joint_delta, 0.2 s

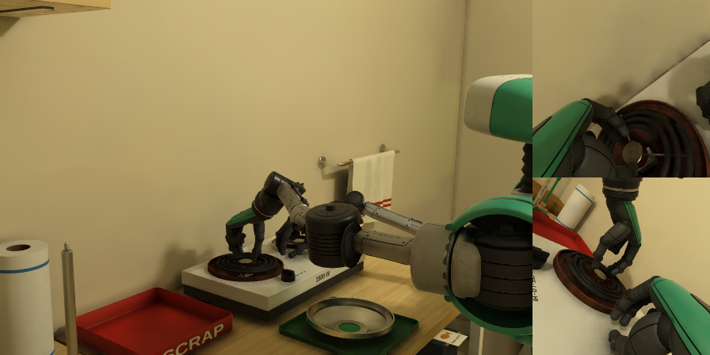R joints 55 33 -28 75 86 -52 -43, 679 -160 89, 33 37 -87, 57 65 49, 11, tips 15 35 123, 24 60 125, 6 61 125, -10 40 66, -22 39 60. L joints 96 0 -81 45 52 -64 48, 719 -33 111, 8 -1 -100, -100 3 -8, 34, tips 15 -22 124, 23 -71 125, 6 -71 125, -10 -40 66, -22 -40 60. Torso joints 221. Base. Camera -132 1040 556, 58 -79 -18, -80 -59 1

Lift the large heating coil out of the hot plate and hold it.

R494498498492500500492528t502471504i500500499m500499500r500500500l500500500 L500492501485501504493499t500500500i501500500m500500500r500500500l500500500 B500500500
